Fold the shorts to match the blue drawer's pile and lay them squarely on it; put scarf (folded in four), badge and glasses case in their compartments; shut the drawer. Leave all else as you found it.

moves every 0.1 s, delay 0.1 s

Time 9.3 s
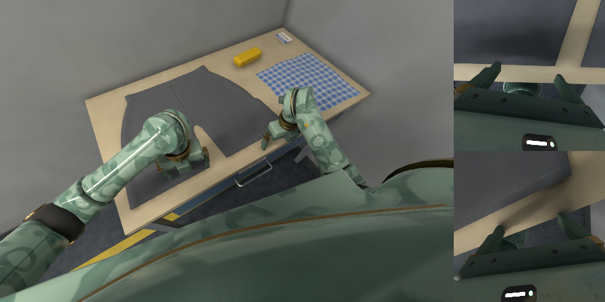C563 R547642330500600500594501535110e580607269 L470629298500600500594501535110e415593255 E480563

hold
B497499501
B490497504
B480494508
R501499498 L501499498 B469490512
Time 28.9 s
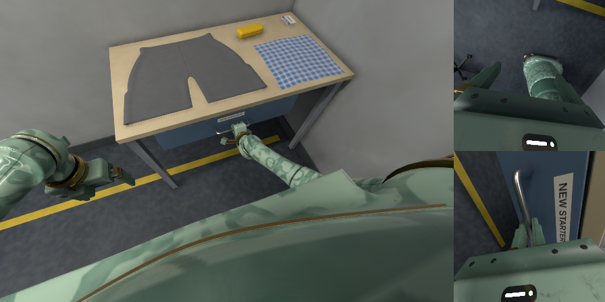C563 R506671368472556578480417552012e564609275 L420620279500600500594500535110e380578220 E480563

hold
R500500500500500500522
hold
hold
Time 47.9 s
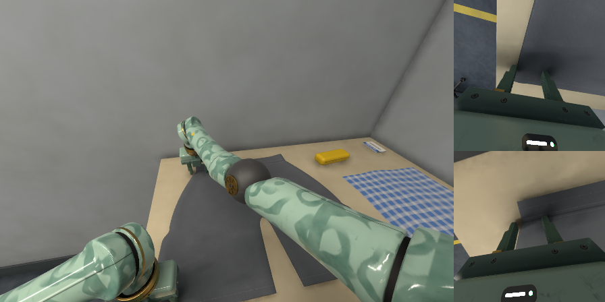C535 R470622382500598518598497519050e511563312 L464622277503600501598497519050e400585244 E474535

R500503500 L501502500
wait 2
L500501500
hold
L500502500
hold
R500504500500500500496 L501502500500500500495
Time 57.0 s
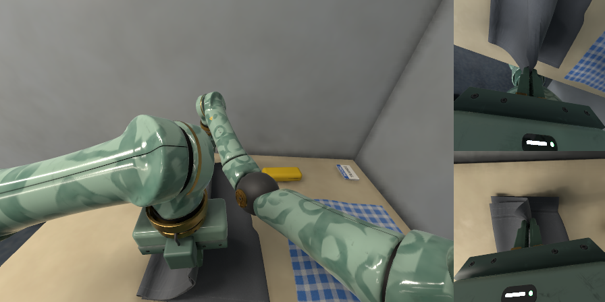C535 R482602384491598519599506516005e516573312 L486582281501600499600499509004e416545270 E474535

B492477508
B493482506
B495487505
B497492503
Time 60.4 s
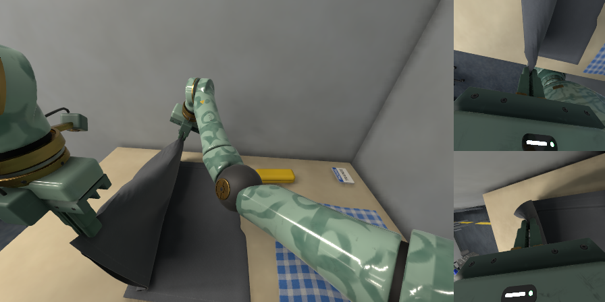C535 R456584387456585530589546500005e506564308 L447565285500600500599500490004e389531248 E474535

hold
hold
hold
hold
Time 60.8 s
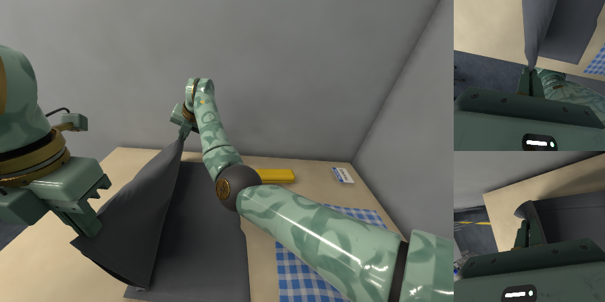C535 R456584387456585530589546500005e506564308 L447565285500600500599500490004e389531248 E474535

hold
hold
hold
hold
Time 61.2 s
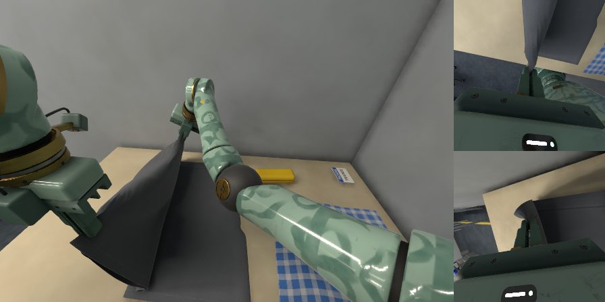C535 R457584387456585530589546500005e506564308 L447565285500600500599500490004e389531248 E474535

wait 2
R499498499 L499497499
R498498499501498501500 L496494499
R496497498502497502500 L494492499e495491492
R495497498503497502500 L493490498501500499500e495488490
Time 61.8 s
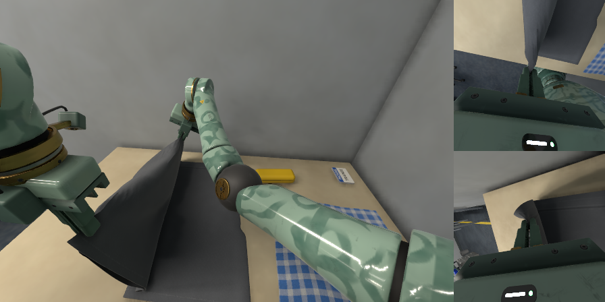C535 R456583386455584530589546502005e506564307 L446564285500600500599500490004e388529246 E474535

R494496498503497502500 L492489498
R495496498503497502500 L492489498
R496496498503498502500 L493491499
R497497498502498501500 L495493499
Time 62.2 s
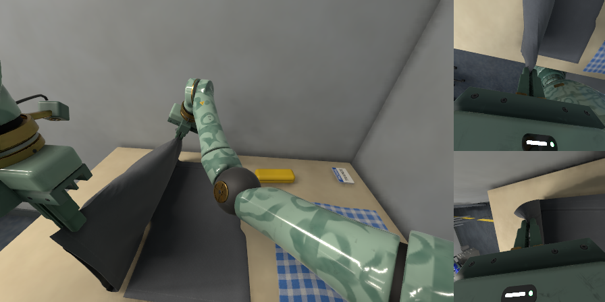C535 R454582386452582531587549508005e505565306 L442560285501600500599499490004e386525243 E474535

R498498499
hold
hold
hold
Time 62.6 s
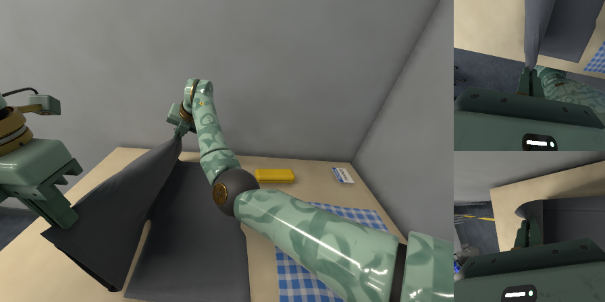C535 R453582386451581531587549510005e504565306 L441559285501600500599499490004e386525242 E474535

hold
hold
R500499499
hold
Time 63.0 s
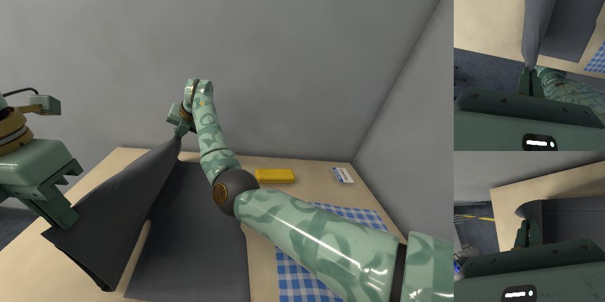C535 R453582386451581532587549510005e504565306 L441559285501600500599499490004e386525243 E474535

hold
hold
hold
hold
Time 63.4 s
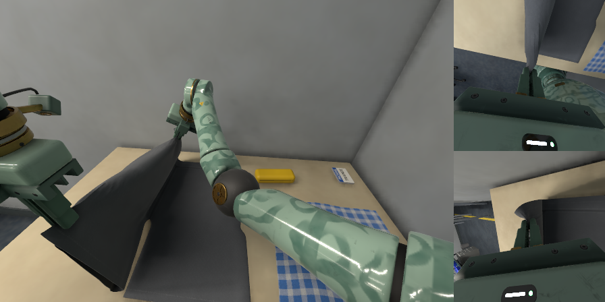C535 R453582385451581532587549510005e504565306 L441559285501600500599499490004e386525243 E474535

hold
hold
hold
hold
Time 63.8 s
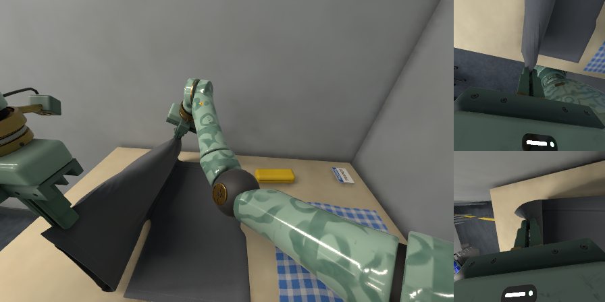C535 R453582385451581531587549510005e504565306 L441559285501600500599499490004e386525243 E474535

hold
hold
hold
hold
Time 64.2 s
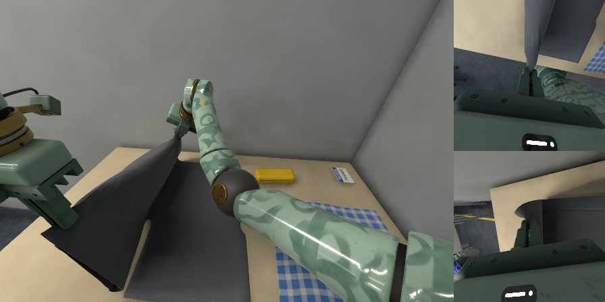C535 R453582385451581532587549510005e504565306 L441559285501600500599499490004e386525243 E474535

hold
hold
hold
hold
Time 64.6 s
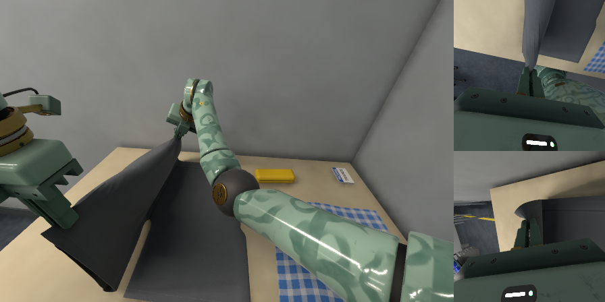C535 R453582385451581532587549510005e504565306 L441559285501600500599499490004e386525243 E474535

R501502499500501502500 L503507498500501501500
R503505500500502503500 L506515497
R505508500499502502500 L509520497
R507509499498502502500e504510499 L512520497
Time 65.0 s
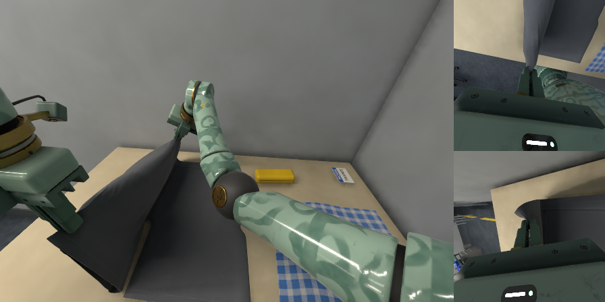C535 R453583385449580532586551508005e504568305 L443563284500600500599500489004e386528244 E474535

R510510498498502502500e505513498 L517518497
R513511498499503502500e504515497 L523517497
R515511498499502502500 L527518497
R517513499498502502500 L529520497e515514519
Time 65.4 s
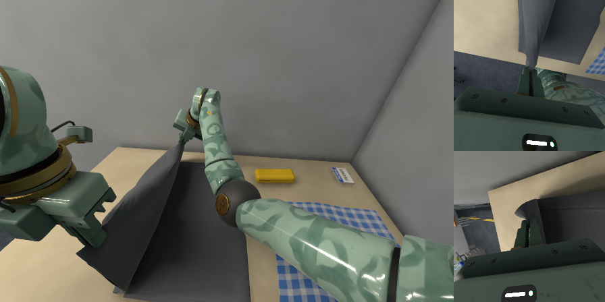C535 R458588385448579532584554504005e506574304 L451571283499600500599501489004e390532250 E474535

R517514499498502502500 L529521496e516517519
R517514499499502502500 L529521496
R518515498499502502500 L530523496
R518515499498502502500 L529523497499500499500
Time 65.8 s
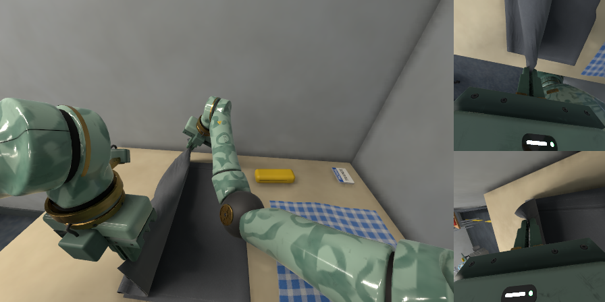C535 R465594385447578532583556500005e509580302 L463581282499600500599501489004e398539258 E474535

R518516499498503502500 L529524497
R518517499498503502500 L529525498e523520516
R517517498498502502500 L530526497e524522515
R517517499498502502500 L529525497e523522512
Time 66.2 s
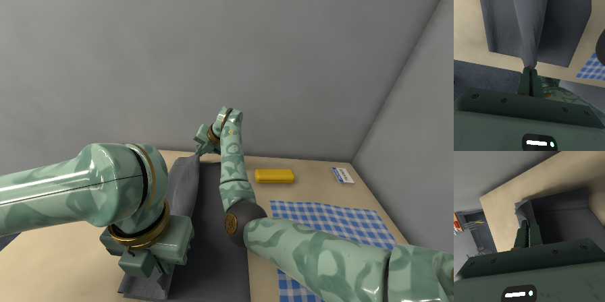C535 R473602384445578531581559495005e511585300 L476592281500600499599500489004e407547265 E474535

R516516499499502502500 L528526497e523522510
R515516499499502501500 L526525497e523521509
R509509499 L516515498e514513505
R503503499
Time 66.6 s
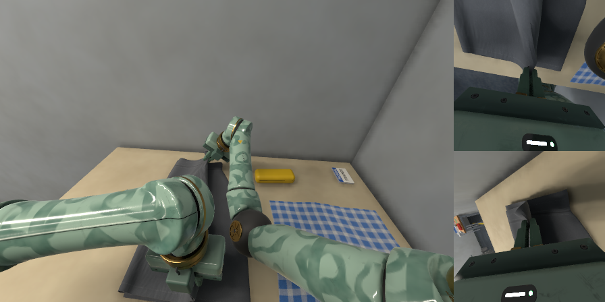C535 R479609384444577531579560492005e513589299 L487602280500600499599500488004e416554269 E474535

hold
hold
hold
hold
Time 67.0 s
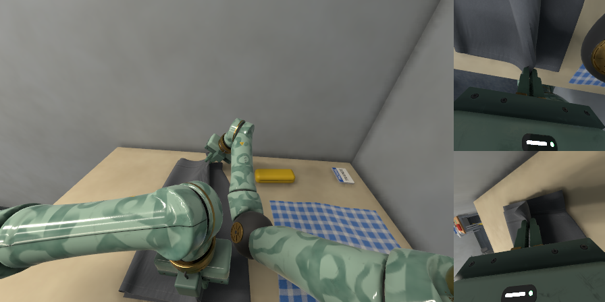C535 R479609384444577531579560492005e514589298 L487603280500600500599500489004e416554269 E474535

hold
R500499500
R497499500500500501500 L498500500 B499499499
R493499500 L495500500500499500500 B498497497
R488499500500499500500 L491499500 B496495495
R483499501 L488499501500499501500 B494493494
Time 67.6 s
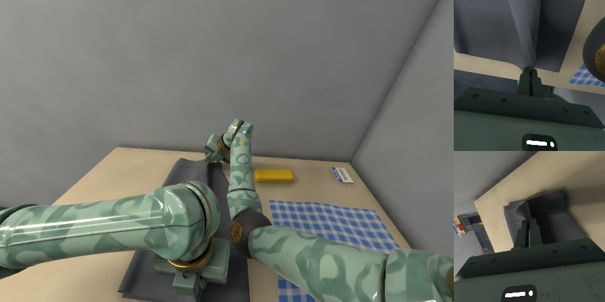C535 R477609384444577531579561492005e513588299 L486603280500600500599500489004e415554268 E474535

R479499501500499500500 L485500501500498501500 B492492492
R476499501500498500500 L483500501500498500500 B491491491
R474499501500498500500 L481499501500498500500 B490490490
R473498500500498501500 L481499501500498500500e484503490 B490489489
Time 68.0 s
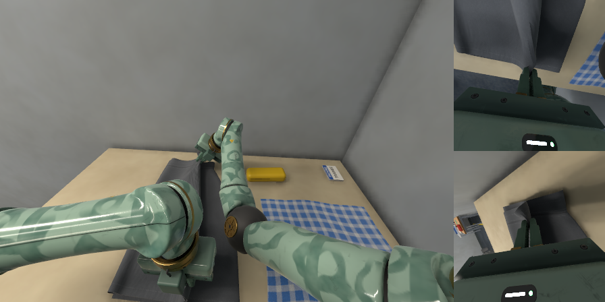C535 R467609385443577529580560494005e510583300 L479603281500600500600500492004e409554265 E474535

R474499500501498501500 L482499501500498500500e485504490 B490489489
R476500500501498500500 L482500501500498500500 B491490490
R479499500 L484500501500498501500 B492492492
R482498499500499500500 L486499500 B493493493
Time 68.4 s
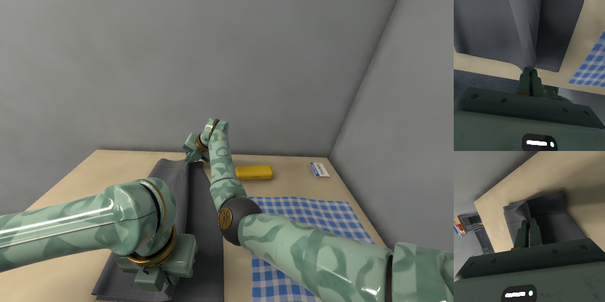C535 R456609385442577527579561497005e507578301 L471603282500600500600500495004e402555260 E474535

R487498499 L491499499500499500500 B495495495
R493499500 L495499500 B497497496
hold
R499500500
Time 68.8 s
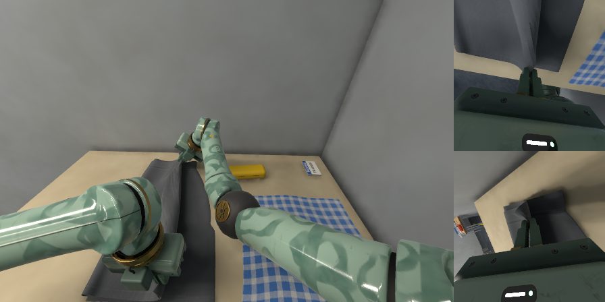C535 R451609385442577527579561497005e505576302 L467602282500600500600500496004e399555258 E474535

hold
R500499499
hold
hold
hold
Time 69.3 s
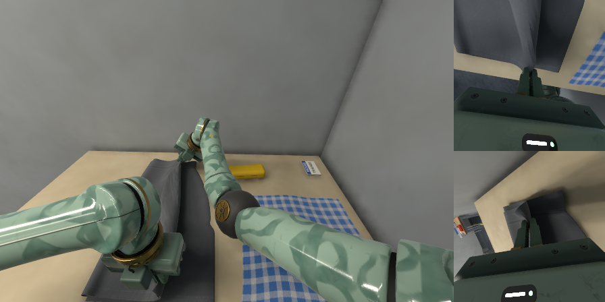C535 R451609385442577527579561497005e505576302 L467602282500600500600500496004e399555258 E474535

hold
Le501508499
Le504521498
L500500499e507530497
Le509532497
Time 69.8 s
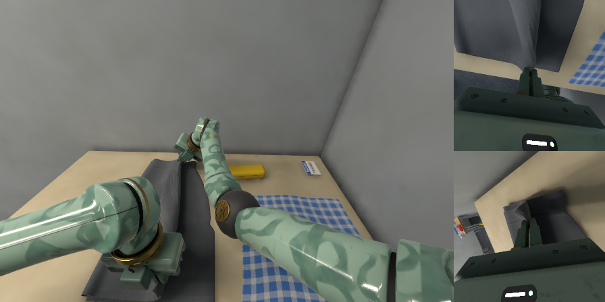C535 R451609385442577527579561497005e505576302 L467602282500600500600500496004e401562258 E474535

L500500499e510529497
Le511526497
R502501499500500502500 L504504499500500504500e515517502
R506505499500500504500 L511509499500500508500e519505510
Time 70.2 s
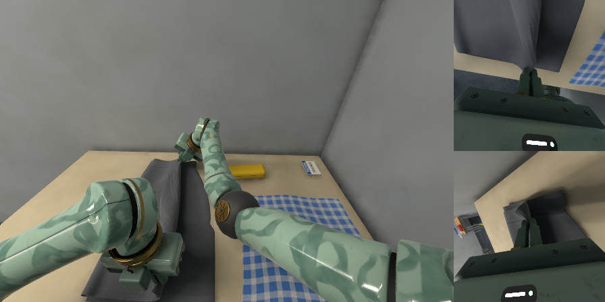C535 R452609385441576527579561497005e506576301 L468603282498600500600502496004e406573257 E474535

R509508500500500505500 L516514499500499510500
R510509500501500505500 L517517499501499510500
R509510500501500505500 L516518499501500510500
R509509500501500505500 L515517499500500510500
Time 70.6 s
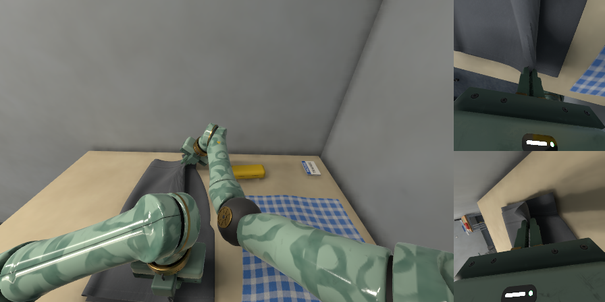C535 R455613385436572527574567498005e507581300 L475610282484599501599516497004e415572263 E474535

R509508501500500504500 L513515499500500510500
R507506500500500504500 L511512499501500509500
R504504499500500504500 L507508499501500506500e514491509
hold
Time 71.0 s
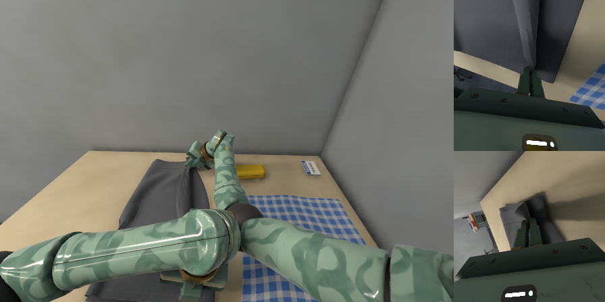C535 R458616385431568527570572498005e508583299 L479616282471596501596529497004e424568268 E474535

hold
hold
hold
hold
hold
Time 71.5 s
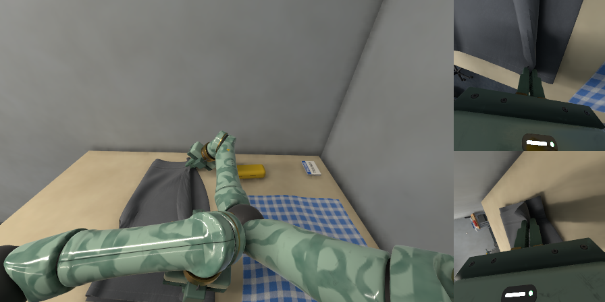C535 R458616385431567527569572498005e508583299 L479616282471596501596529497004e424567268 E474535

hold
R498497500500500500515 L498499499500500500516
R495494500500500500530 L495498499500500500531
R493493500 L494497500e494491500
R493493499500500500515 L494497500500500500515e494489501
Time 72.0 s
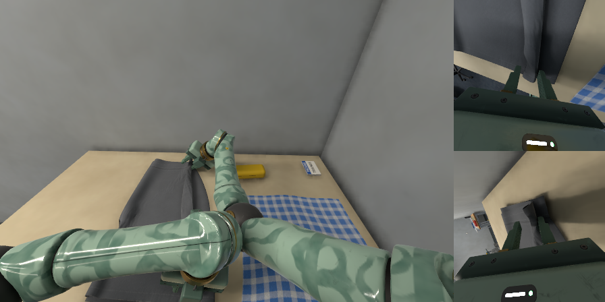C535 R456614385431567527570572498035e508582299 L477615282471596501596529497035e422566268 E474535

R494493499 L494497500e494491500
R494493499500500500515 L493498500500500500515e493493500
R494493500 L493498500e494493500
R496493500 L494497500e493493499
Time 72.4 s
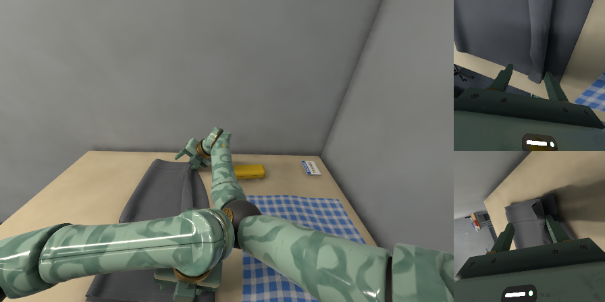C535 R454612385431567527570572498065e507580300 L474614282471596501596529497065e419562268 E474535

R501491499 L497493500500500497500e491494498
R506489496 L499490499500500494500e489496496
R509486495e502507497 L500488499500500493500
R510484495e504506498 L500491500
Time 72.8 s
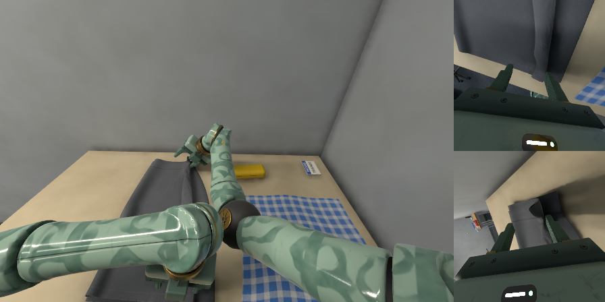C535 R455607384431567527570572498065e507581299 L473611282478597501597523497065e415561267 E474535

R507490497e502504500
R503496499
hold
hold
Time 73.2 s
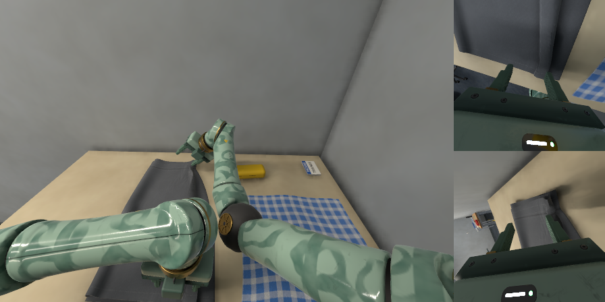C535 R457605383431567527570572498065e507582298 L474610282478598501598522497065e415560267 E474535

R500499499
hold
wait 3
R506491497 L501496499500500497500
R512483494 L501491499499500493500
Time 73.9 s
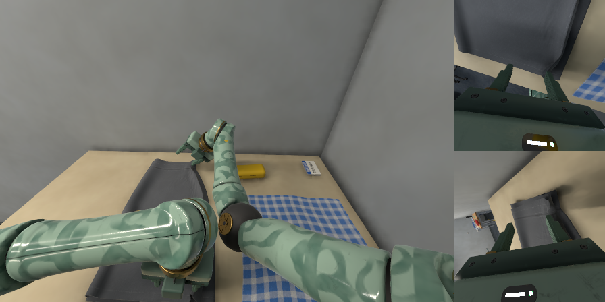C535 R457604383431567527570572498065e507582298 L474610282479598501598521497065e414561266 E474535

R518475488 L500484500499500490500
R520472482 L499479501500500489500
R520474478 L495480502500499489500
R520479477500499499500e510514496 L490483504500498491500
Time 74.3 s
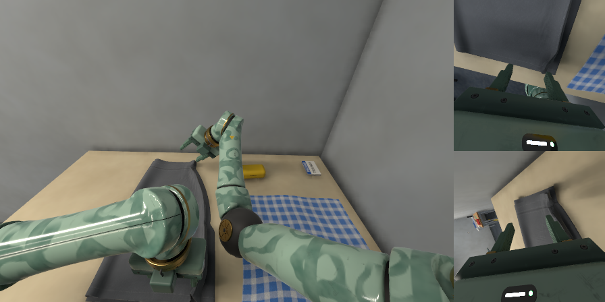C535 R465594377431567527569572498065e508586296 L473603282493600500600507497065e407561262 E474535

R521488480501496494500e518515503 L483488507501496495500
R522497484502493489500 L479491509502493499500
R524504489502492486500 L474496511503491500500e484501487
R524507492502491486500 L471499513503491501500e484505485
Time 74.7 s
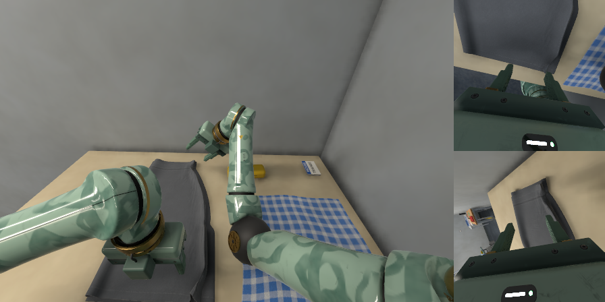C535 R474590370437574525577564504065e516592298 L466598285500600502600500505065e400561257 E474535

R525509493503491486500 L469501514502492501500
R525509493503491486500 L469502514502492501500
R526509494502491485500 L469501514503491501500
R526509494502491485500 L469501514503491501500
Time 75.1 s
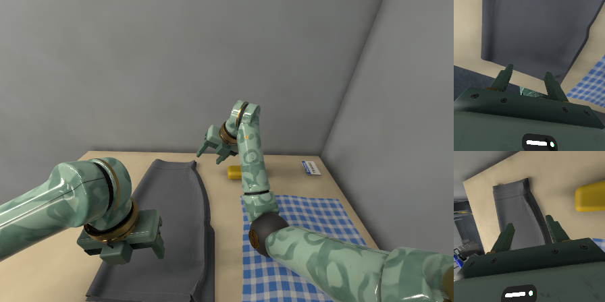C535 R485594367451584522587546517065e529595304 L453599291499600505599500517065e393563251 E474535

R526508494503491486500 L470501513503491501500e490506487
R525508494503492486500 L470501513503492501500e491507488
R525507494503492486500 L470501513503492501500e492505489
R526508494502491486500 L469501514503491501500e493504489
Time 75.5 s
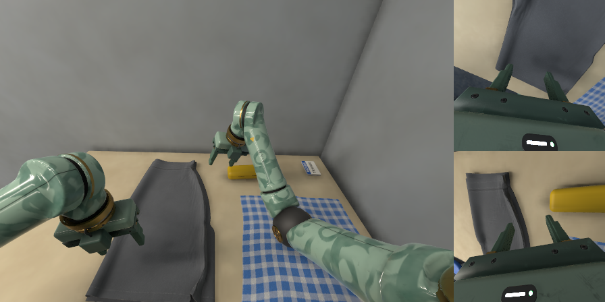C535 R495598365467592521592526530065e544595309 L440599297497600509596500530065e389565245 E474535

R526508494502491486500 L469500514503491501500e494504490
R524507494502492487500 L471501513502492501500e495504491
R520505495502494489500 L475501510502493501500e496504493
R515504496502495491500 L481500508502495501500
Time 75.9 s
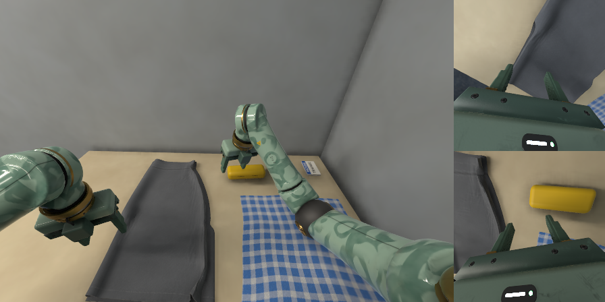C535 R506601363484596522591506541065e557593312 L427600303495599512591500541065e387567242 E474535

R509502498 L490500504
R503500499
hold
hold
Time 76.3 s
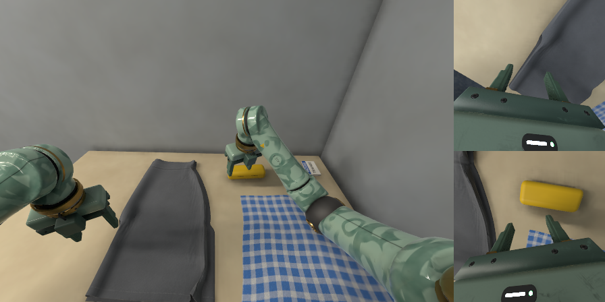C535 R509602362489597523590500545065e560592312 L423600305494599513590500544065e386567241 E474535

hold
B500505496
B501514490
B503525482
B504534476
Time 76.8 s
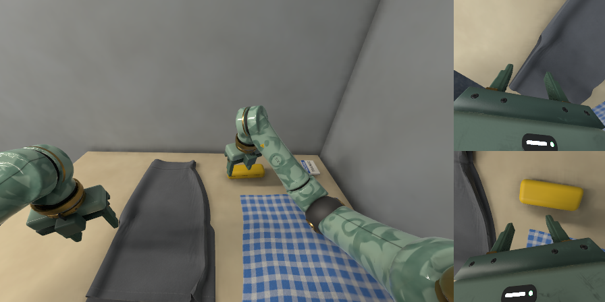C535 R509602362489597522590500544065e558592311 L423600305493599513590500544065e385567241 E474535

B505543469
B506550463
B507557459
B508562455
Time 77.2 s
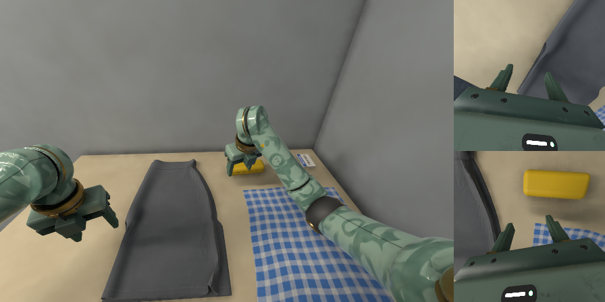C535 R509602362489597522590500545065e558592310 L423600305493599513590500544065e384567242 E474535

B508565453
B509568450
B509569450
B509568451
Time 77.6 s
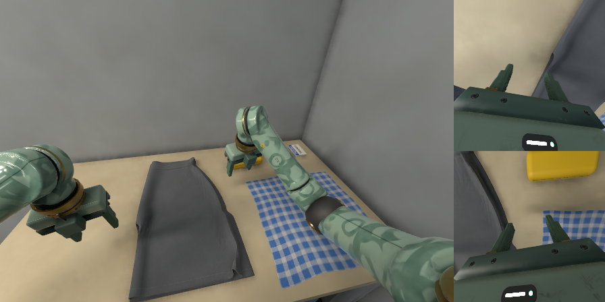C535 R509602362489597523590500544065e558592310 L423600305493599513590500544065e384567242 E474535

B509565453
B508562455
B507556459
B506549465
